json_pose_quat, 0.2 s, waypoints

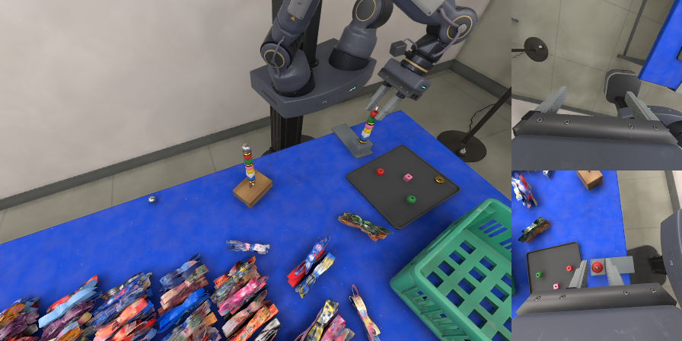R 408 -125 164, -9 -49 -86, -98 18 0, 33. L 406 400 323, 0 0 -100, 0 -100 0, 110. Base. Camera 698 -641 607, -54 25 -80, 51 86 -8
{"right": {"position": [0.408, -0.125, 0.164], "rotation": [0.201, 0.617, -0.742, 0.166], "gripper": 0.033}, "left": {"position": [0.406, 0.400, 0.323], "rotation": [0.001, 1.000, 0.000, -0.001], "gripper": 0.110}, "base": [0.000, 0.000, 0.000]}

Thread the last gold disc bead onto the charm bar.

{"right": {"position": [0.410, -0.114, 0.165], "rotation": [0.201, 0.613, -0.746, 0.164]}, "left": {"rotation": [0.000, 1.000, 0.000, -0.001]}}
